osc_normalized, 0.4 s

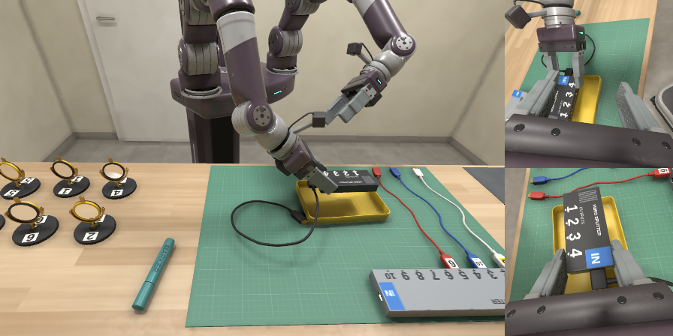R 543 -185 934, 47 59 -66, 80 -60 5, 60. L 482 -83 1033, -11 -81 -58, -75 45 -49, 80. Camera 784 -638 1305, -59 56 -58, 67 74 3

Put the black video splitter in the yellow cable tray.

[0.049, 0.047, -0.015, 0.035, 0.030, 0.020, -0.06, 0.002, -0.001, 0.000, 0.000, 0.000, 0.000, -0.70]
